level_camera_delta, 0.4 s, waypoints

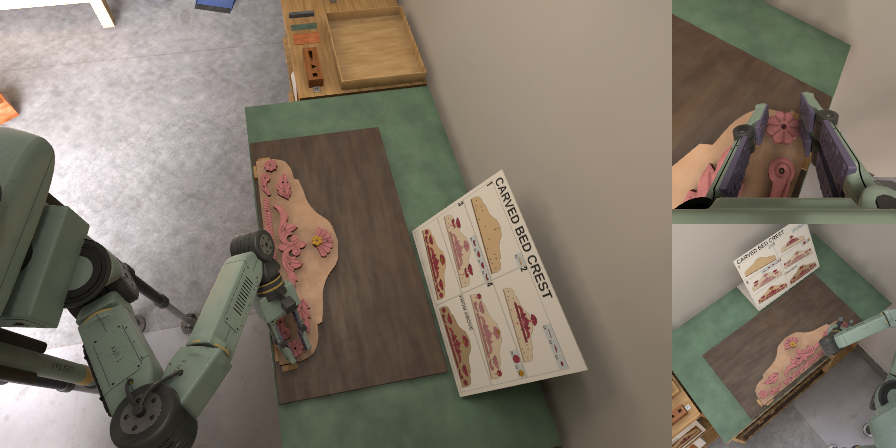R -59 940 161, 36 61 -71, -79 -19 -58, 34. Base. Camera 1004, 3 90 44, 100 -3 0

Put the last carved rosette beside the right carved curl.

R500510500500499500466 B499500500
